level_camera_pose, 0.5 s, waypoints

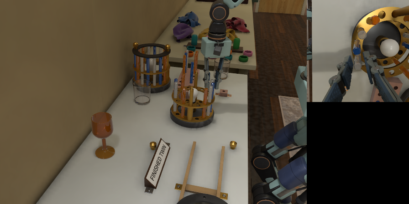R 229 525 1032, 0 100 0, -99 0 -15, 25. Base. Camera 669, 0 51 86, 100 0 0
R557631508500600500401500485025 B500500500

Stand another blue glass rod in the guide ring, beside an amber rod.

R557620509501600500402501482026
